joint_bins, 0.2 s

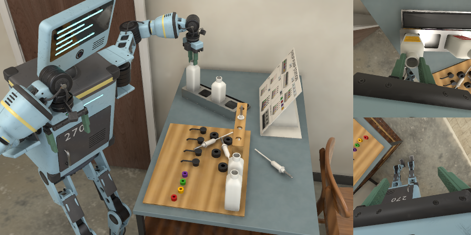R joints 132 41 -69 113 127 -115 85, 318 -181 433, 0 0 -100, 0 -100 0, 110. L joints 99 134 -78 95 -85 96 -140, 48 722 224, 0 0 -100, 98 -21 0, 29. Torso joints 483. Base. Camera 1179 -612 1172, -55 58 -60, 74 67 -4

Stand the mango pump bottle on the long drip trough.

128 128 128 128 128 128 128 255 131 129 116 130 125 118 128 0 128 128 128 128
